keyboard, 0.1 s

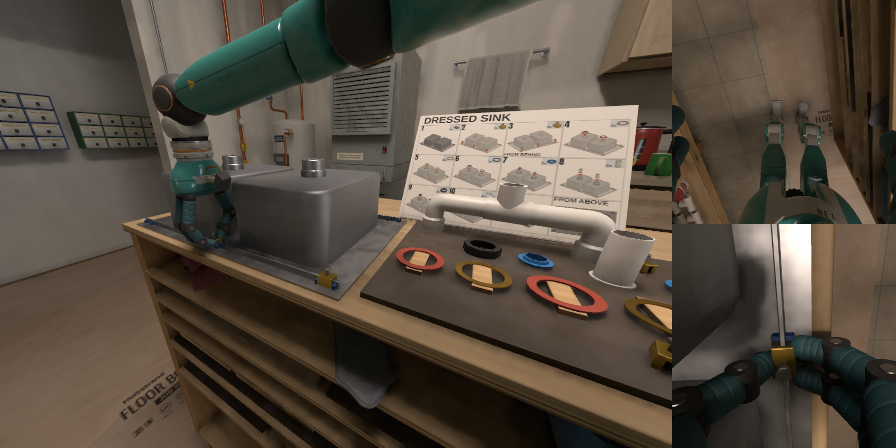R -238 175 408, 1 100 3, -51 3 -86, 9, tips 0 -13 144, 12 13 144, -12 13 144. L -309 -150 107, 0 100 0, 70 0 72, 126, tips 0 75 145, 12 -74 147, -12 -74 147. Base. Head -46 20. Camera 197, 0 34 94, 100 0 0

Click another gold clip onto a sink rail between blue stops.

R> r4 x9
